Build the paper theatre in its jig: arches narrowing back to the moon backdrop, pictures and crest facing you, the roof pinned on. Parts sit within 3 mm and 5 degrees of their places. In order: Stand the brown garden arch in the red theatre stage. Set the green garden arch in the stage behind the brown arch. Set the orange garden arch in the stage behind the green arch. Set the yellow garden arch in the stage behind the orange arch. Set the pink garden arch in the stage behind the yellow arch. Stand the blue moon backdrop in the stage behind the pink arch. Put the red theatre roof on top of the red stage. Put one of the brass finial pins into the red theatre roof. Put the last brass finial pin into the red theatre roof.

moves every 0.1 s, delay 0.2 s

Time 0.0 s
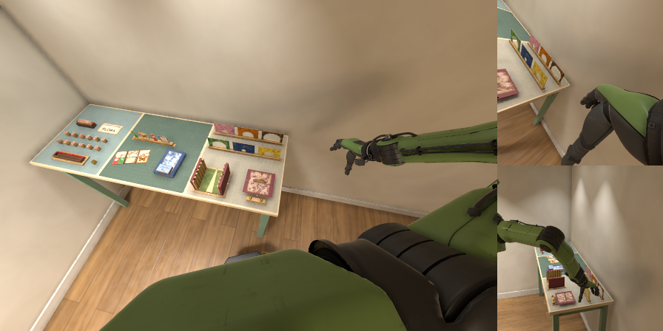C558 R589647351500600500478500598096t515488623i521606624m504606625r487607622e615541288 E488558

hold
B500500502
B500500509
B500500519
B500500529
R498499501 B500500537
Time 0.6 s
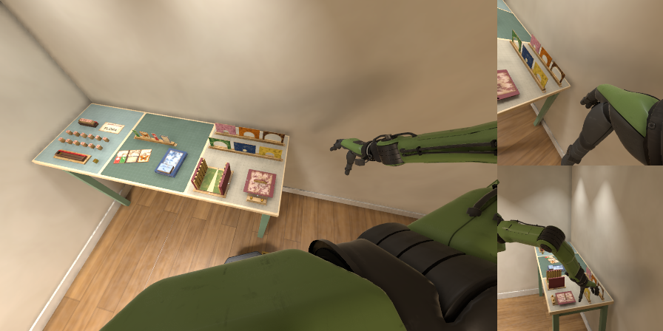C558 R589647351500600500478500598096t515488623i521606624m504606625r487607622e615541287 E488558

B500500546
B500500553
B500500560
B500500566
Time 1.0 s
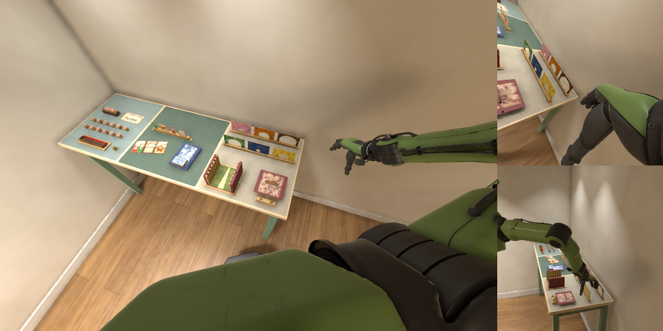C558 R589647351500600500478500598096t515488623i521606624m504606625r487607622e616541285 E488558

R499500500 B500500572
B500500576
B500500580
R499499500 B500500582
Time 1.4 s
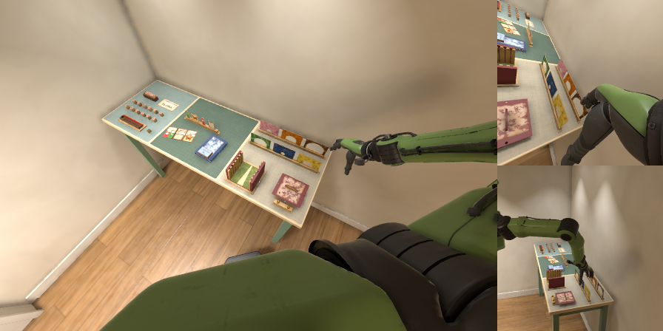C558 R589647351500600500478500598096t515488623i521606624m504606625r487607622e616541284 E488558

R499499500 B500500583
B500500583
B500500583
B500500581
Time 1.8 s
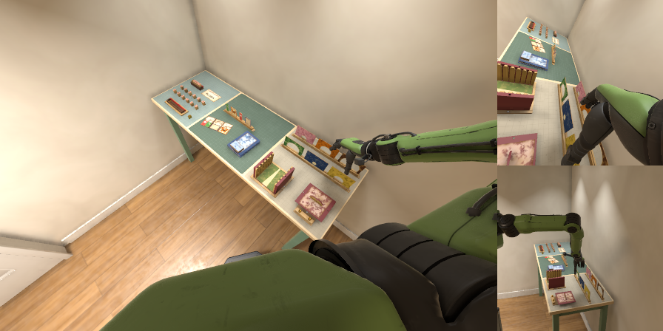C558 R589647351500600500478500598096t515488623i521606624m504606625r487607622e616541284 E488558

B500500578
B500500574
B500500569
B500500563
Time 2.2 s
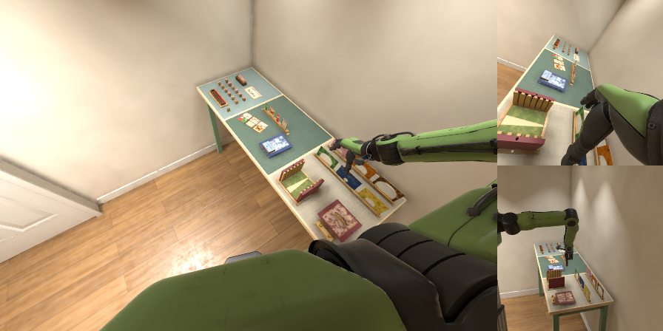C558 R589647351500600500478500598096t515488623i521606624m504606625r487607622e616541285 E488558

B500500556
B500500549
R501500499 B500500540
B500500531
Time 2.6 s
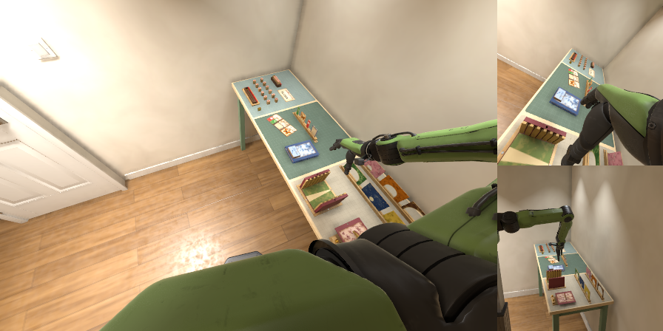C558 R589647351500600500478500598096t515488623i521606624m504606625r487607622e616540286 E488558

B500500522
B500500514
R501500499 B501500506
B508500506
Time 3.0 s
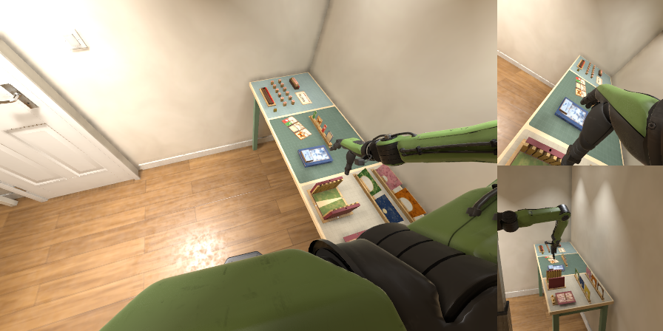C558 R589647351500600500478500598096t515488623i521606624m504606625r487607622e615541287 E488558

B518500514
B530501525
B541501534
R497501506 B551502541
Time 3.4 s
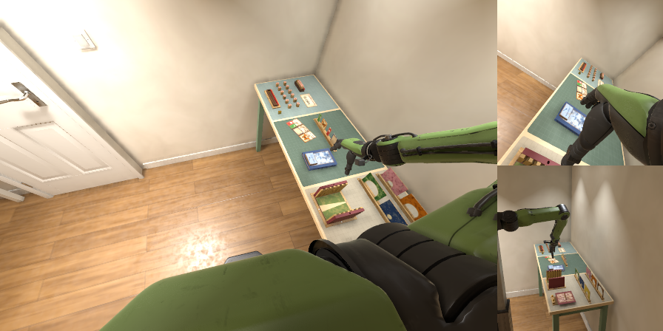C558 R589647352500600501478499598096t515488623i521606624m504606625r487607622e615541287 E488558

B558502547
R498500501 B562503551
B565503553
B567503554
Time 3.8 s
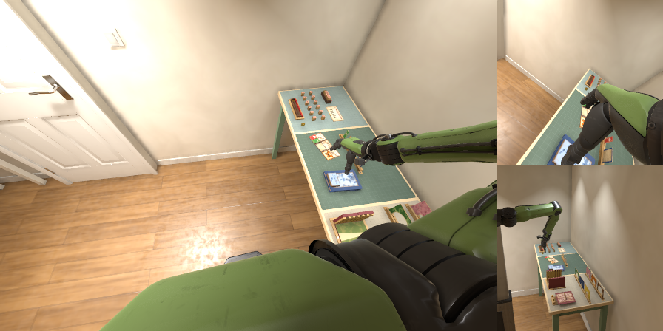C558 R589647351500600500478500598096t515488623i521606624m504606625r487607622e616541282 E488558

B567503553
B563503552
B558503548
B551502541
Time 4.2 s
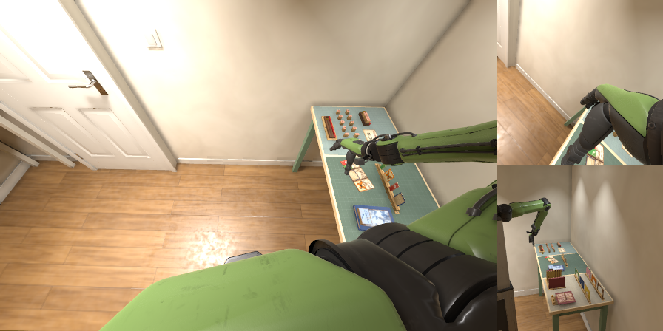C558 R589647351500600500478500598096t515488623i521606624m504606625r487607622e616541282 E488558

B543502533
B532501525
B520501516
R502499497 B509501506
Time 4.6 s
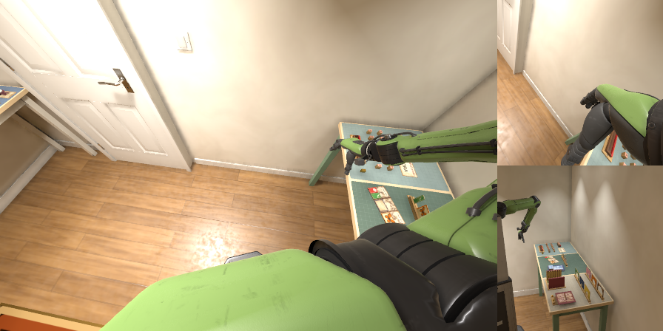C558 R589647351500600500478500598096t515488623i521606624m504606625r487607622e616541284 E488558

B502501498
B500501490
B502501483
B504500475
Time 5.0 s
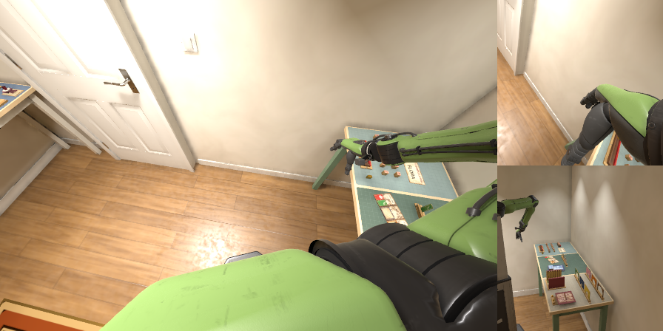C558 R590647351500600500478500598096t515488623i521606624m504606625r487607622e614541288 E488558

R499501502 B505500467
R500501500 B505500459
R501500498 B506500453
B507500447
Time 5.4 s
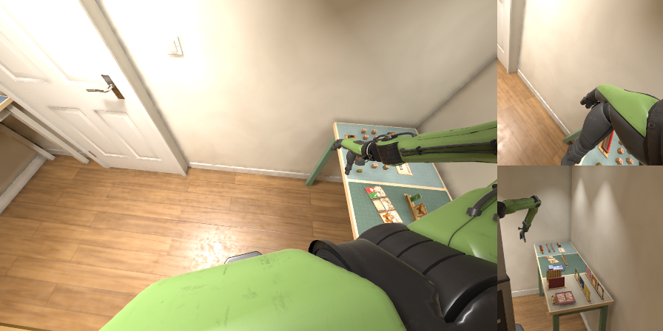C558 R590647351500600500478500598096t515488623i521606624m504606625r487607622e614541288 E488558

B508500441
R500500501 B509500435
B509500430
B510500425
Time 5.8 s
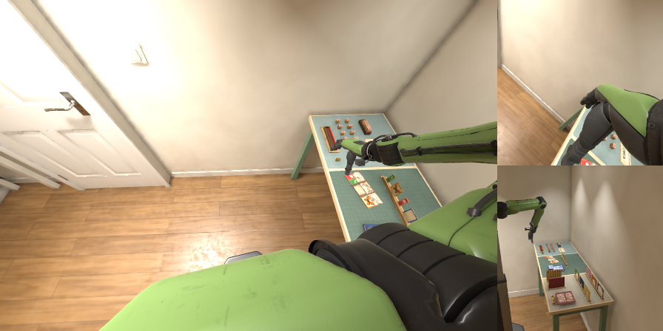C558 R590647351500600500478500598096t515488623i521606624m504606625r487607622e613541290 E488558

B510500421
R500500499 B511500418
B511500415
B511500413
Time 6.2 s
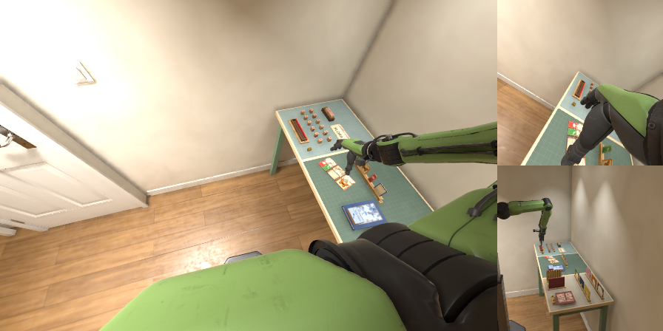C558 R590647351500600500478500598096t515488623i521606624m504606625r487607622e613541290 E488558

R500500500 B512499411
B512499411
B512499412
B511499414
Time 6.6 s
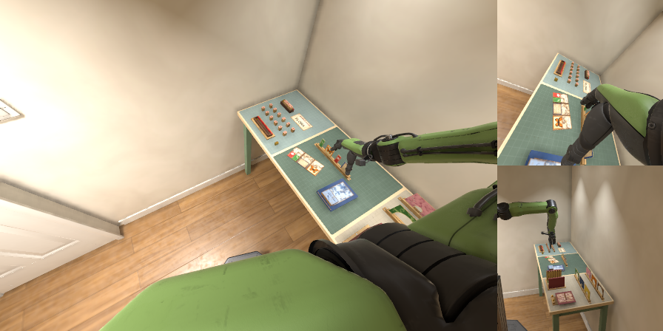C558 R590647351500600500478500598096t515488623i521606624m504606625r487607622e613541290 E488558

B511499415
B511499417
B511500422
B510500426
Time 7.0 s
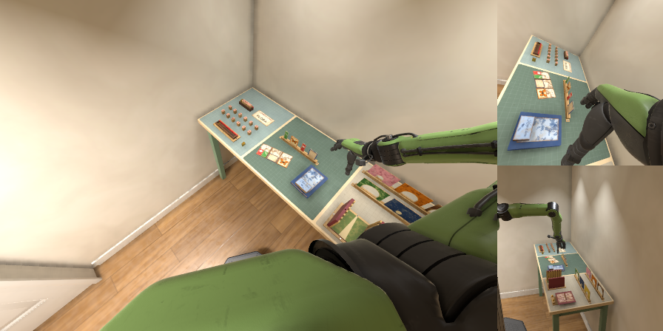C558 R590647351500600500478500598096t515488623i521606624m504606625r487607622e613541290 E488558

R499500500 B509500429
B509500434
B508500441
B507500447
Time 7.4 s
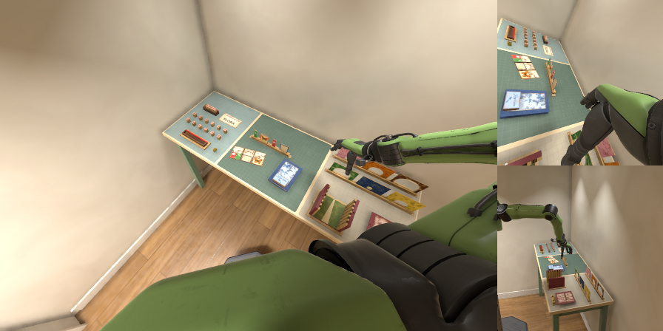C558 R590648351500600500478500598096t515488623i521606624m504606625r487607622e613541289 E488558

B506500453
R499499500 B506500460
B505500469
B503500476
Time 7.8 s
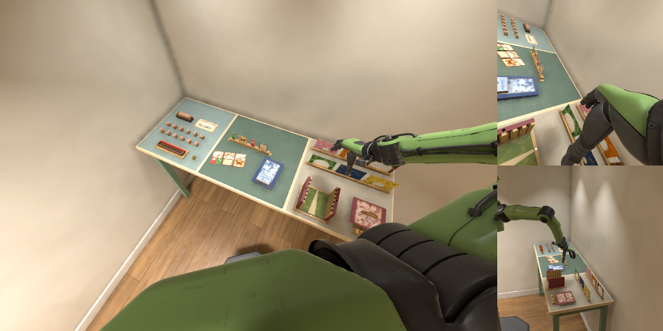C558 R590648351500600500478500598096t515488623i521606624m504606625r487607622e614541289 E488558

R499499501 B502500484
R498499500 B501500492
hold
hold
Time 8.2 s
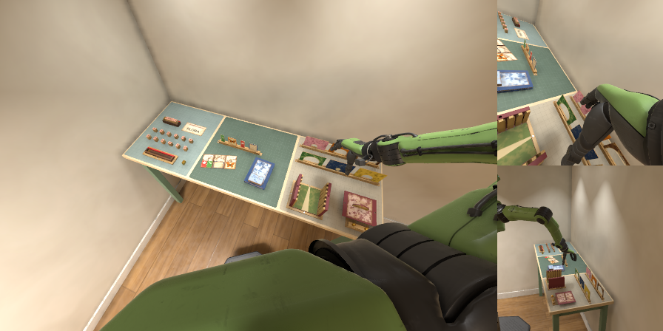C558 R590647351500600500478500598096t515488623i521606624m504606625r487607622e615541288 E488558

hold
B500500500 E491497
E467490
E435481
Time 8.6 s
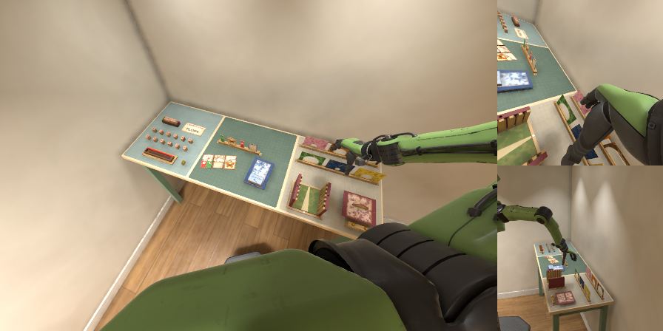C558 R589647351500600500478500597096t515488623i521606624m504606625r487607622e615541288 E488558

E408473
E397470
E409473
E439482
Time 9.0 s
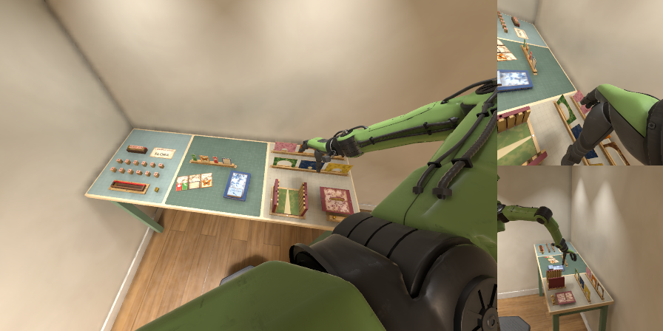C553 R555649369500600500453500588096t515488623i521606624m504606625r487607622e596542315 E472554

hold
hold
hold
hold
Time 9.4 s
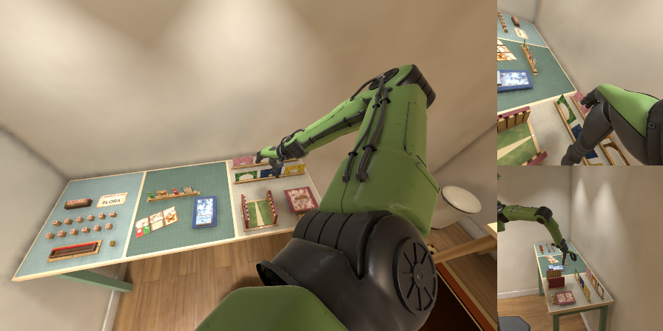C549 R517650378500600500431500573096t515488623i521606624m504606625r487607622e571544336 E457549

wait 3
Rr500499500
Ri501500500m501500500r500482501
Ri502500500r501452490
Rm502500500r502437461
Ri502500500r502455449
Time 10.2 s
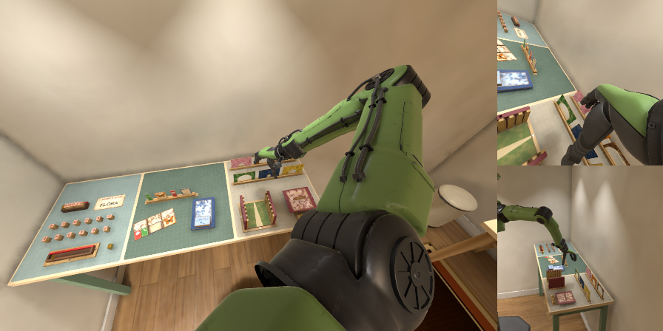C549 R516650378500600500431500572096t515488623i521606624m504606625r487602622e571544337 E457549

hold
Rr501498479
hold
R500499501t500503501i500494501m500497500r500500495
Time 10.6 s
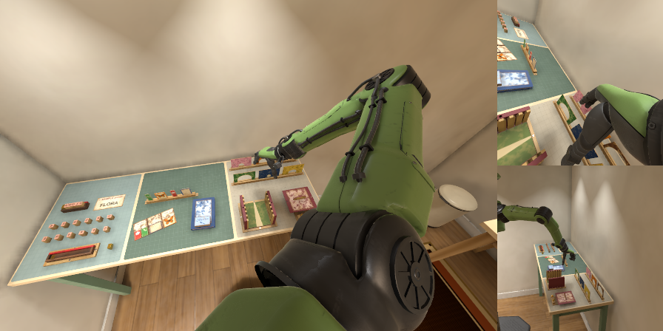C549 R516650378500600500431500572096t515488623i524605624m506606625r490540575e571544337 E457549

R503497508500501501500t500511501i500485501m500488500
R506495517500503501500t500511501i500486501m500488500
R510491528500505501500t500512500i500489500m500488500
R513487537500506502500t500511500i500489500m500488500
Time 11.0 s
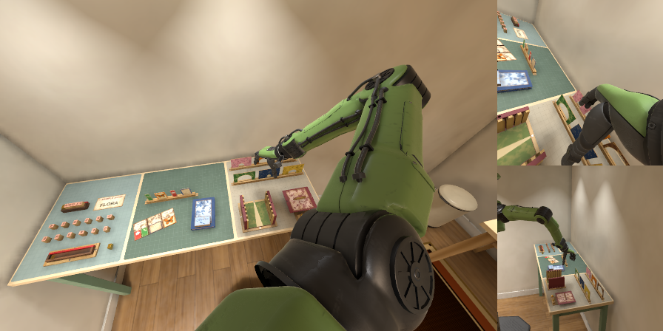C549 R517650379499600500431499573094t515491624i524598626m506602625r490540566e571544337 E457549

R517483542500508502500t500513500i500489500m500488500
R520479544500509502500t500514500i500489500m500488500
R521476543500508502500t500512500i500488500m500488500
R522474542500508502500t500510500i500488500m500488500
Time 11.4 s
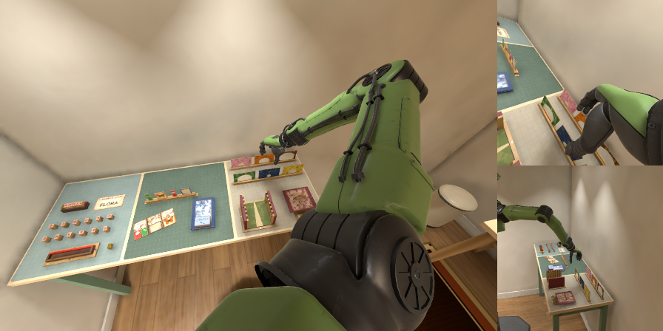C549 R522644394497600500438498578063t515507624i524583626m506586625r490540566e568542338 E457549

R523473540500509502500t500509500i500487500m500488500
R523471538500509501500t500509500i500494500m500488500
R524469536500509501500t500510500i500495500m500495500
R524467535501510501500t500503500m500496500
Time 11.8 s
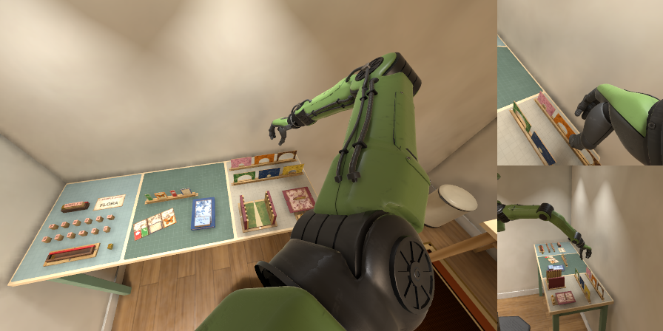C549 R531634412494600500448497586035t515520624i524568626m506571625r490540566e564539340 E457549

R525465533501510501500t500504500
R525463531502510500500t500503499i500498499m500497499
R525463528502510500500t500502500i500500499m500499500
R524462526502510500500t500501500
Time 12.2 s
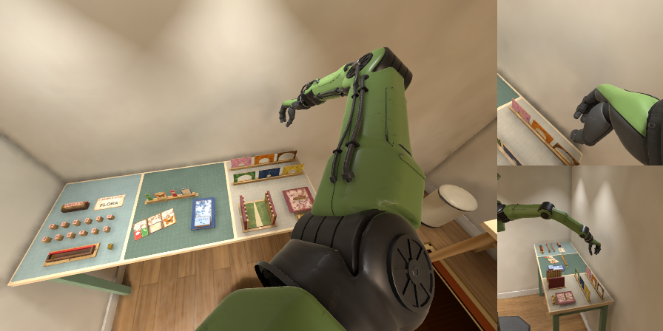C549 R542619427492600501461496592021t515528625i524563626m506564626r490540566e560538341 E457549

R521467520502509500500i500501500
R516473515502507500500
R510482509502505499500
R505490505501503499500
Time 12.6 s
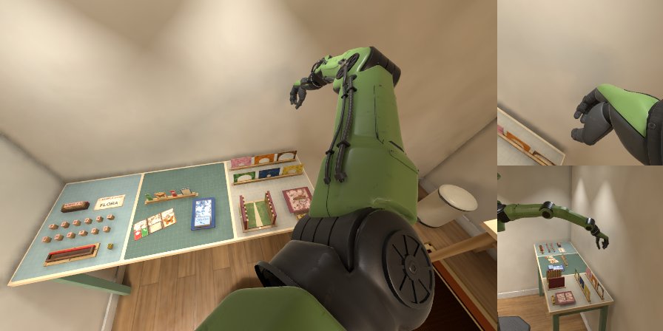C549 R552604438492600505475493597019t515530624i524563625m506563626r490540566e556538343 E457549

R502496502
hold
hold
hold
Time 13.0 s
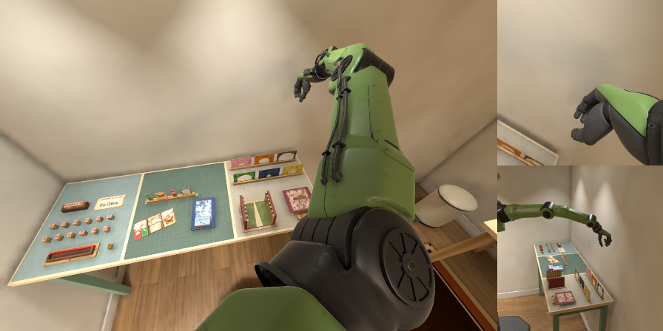C549 R555599441493600507480492598019t515530624i524563625m506563626r490540566e554539344 E457549

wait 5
R500503499e501503500
R500507499e501507500
R500511500e500512500
R500514500e500516500
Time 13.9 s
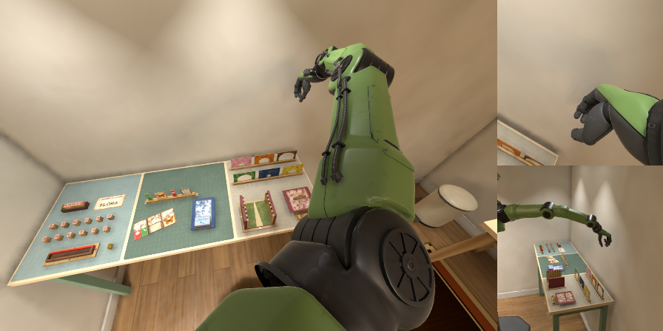C549 R555599441493600507479492598019t515530624i524563625m506563626r490540566e554538344 E457549

R500518500e500519500
R500521500e501520500
R500524500e501521500
R499525500e501522500
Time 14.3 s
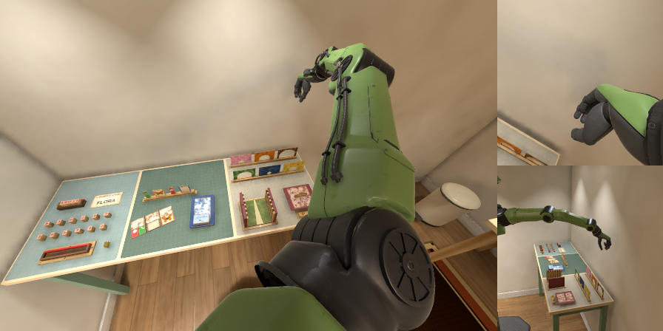C549 R555599441493600507479492598019t515530624i524563625m506563626r490540566e555538344 E457549

R499525500e501522500
R500522500e500522500
R500522500e501522500
R500522500e500522500
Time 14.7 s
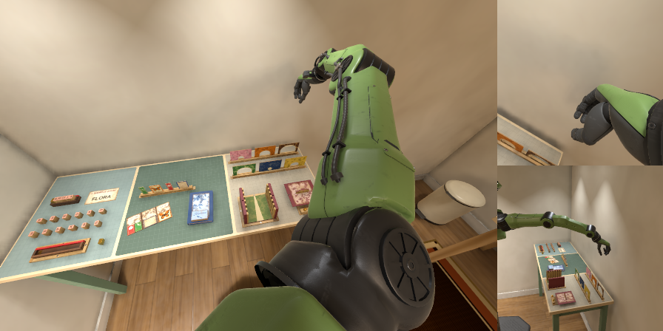C549 R555600441493600507480491598019t515530624i524563625m506563626r490540566e555538344 E457549

R500522500e500522500
R500521500e500522500
R500522500e500522500
R500522500e500522500
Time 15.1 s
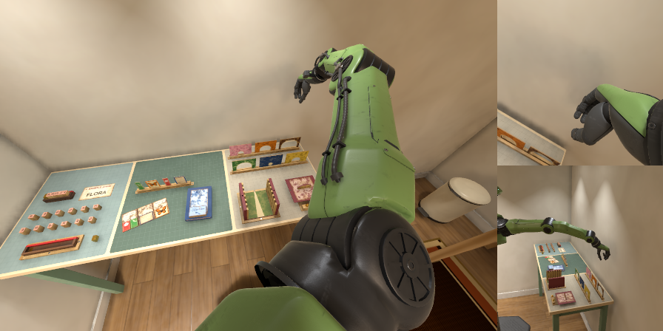C549 R555600441493600507480492598019t515530624i524563625m506563626r490540566e555538344 E457549

R500523500e500522500
R500523500e500522500
R500522500e500522500
R500522500e500522500
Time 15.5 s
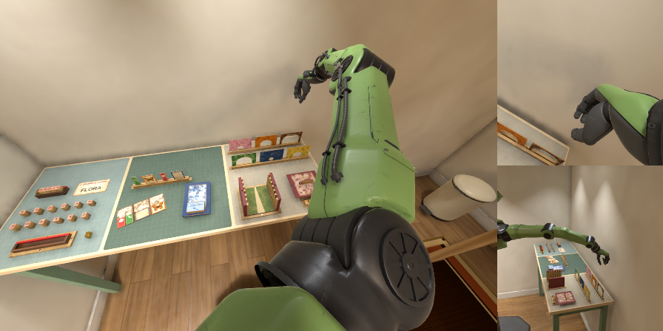C549 R555600441493600507480491598019t515530624i524563625m506563626r490540566e555538344 E457549

R500523500e500522500
R499523500e500522500
R500523501e500522500
R500522501e500522500
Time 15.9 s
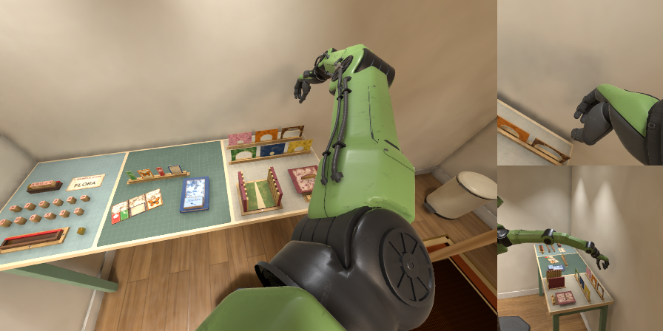C549 R555600441493600507480492598019t515530624i524563625m506563626r490540566e555538344 E457549

R500522500e500522500
R500521500e500521500
R500522500e501521500
R500522500e500521500
